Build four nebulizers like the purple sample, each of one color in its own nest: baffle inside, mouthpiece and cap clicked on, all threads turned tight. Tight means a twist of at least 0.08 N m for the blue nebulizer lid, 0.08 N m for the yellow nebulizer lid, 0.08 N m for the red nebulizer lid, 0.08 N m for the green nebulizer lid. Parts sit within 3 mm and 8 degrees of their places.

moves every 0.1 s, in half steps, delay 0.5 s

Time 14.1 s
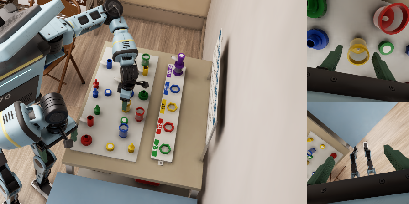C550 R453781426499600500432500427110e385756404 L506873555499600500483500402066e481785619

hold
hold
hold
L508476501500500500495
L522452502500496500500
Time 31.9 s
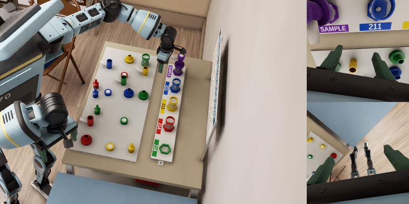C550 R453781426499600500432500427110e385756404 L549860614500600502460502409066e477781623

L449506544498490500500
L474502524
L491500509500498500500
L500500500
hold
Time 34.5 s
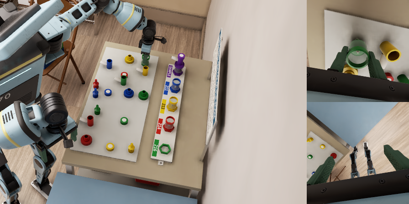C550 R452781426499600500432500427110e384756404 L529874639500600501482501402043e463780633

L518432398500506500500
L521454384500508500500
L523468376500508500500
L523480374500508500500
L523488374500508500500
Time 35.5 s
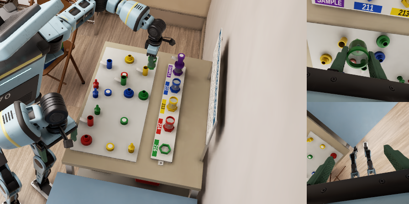C550 R452781426499600500432500427110e384756404 L536845602500600501474501403043e466776631

L521508376500508500500
L523508374500508500500e558516411
L525510374498508498500
L524514372498508498500
L523520376500508500500
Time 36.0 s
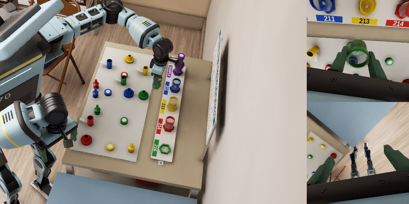C550 R452781426499600500432500427110e384756404 L542845571500600501469501405043e484782616

L523524376500508500500
L523532380500508498500
L520548388500506498500e513520383
L519560400500506498500
L513562431
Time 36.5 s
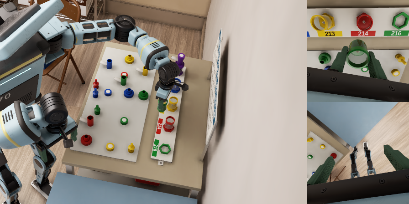C550 R452781426499600500432500427110e384756404 L549849534500600500461500408043e499787592

L507560465
L505538490
hold
hold
hold
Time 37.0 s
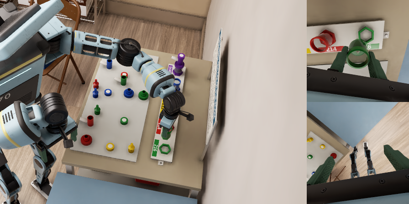C550 R452781426499600500432500427110e384756404 L554858506499600501456500410043e504794560

hold
hold
L500500502
hold
hold
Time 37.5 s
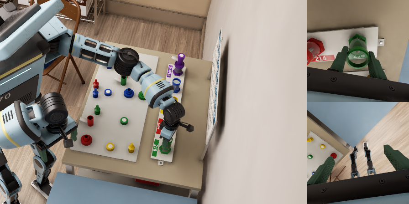C550 R452781426499600500432500427110e384756404 L556868498500600501455501411043e503798552

hold
L500514500500502500500
L498528500
L498530500
L500524500
L500514502
hold
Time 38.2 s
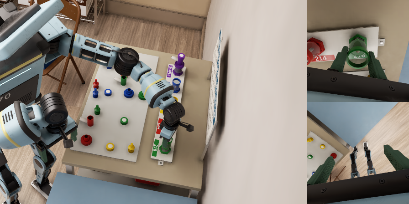C550 R452781426499600500432500427110e384756404 L556868499500600501455501411043e503798553

hold
L502502500500500500517
hold
hold
hold
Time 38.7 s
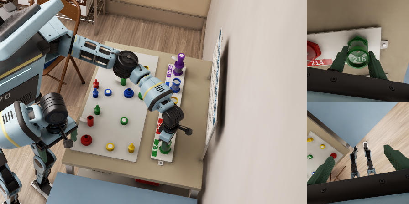C550 R452781426499600500432500427110e384756404 L555874499500600501454501411043e502801551

hold
hold
hold
L498482502
L492464505
L469464518500498500500
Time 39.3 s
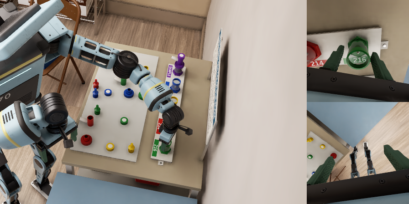C550 R453781426499600500432500427110e384756404 L556874499500600500454500411060e502801551

L442478534500496502500e506482584
L418488552500496504500e502482600
L402492560500494506474
L393494564503494508500
L389498565503494508500
L389498565502494506500
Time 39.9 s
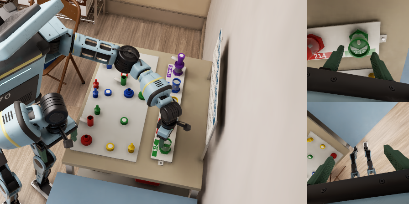C550 R452781425499600500432500427110e384756404 L551868501500600500454500411060e503798557

L389500565502492506500
L389500565503492508500
L387500567503494508500
L389500567503494508500
L387500567502494506500
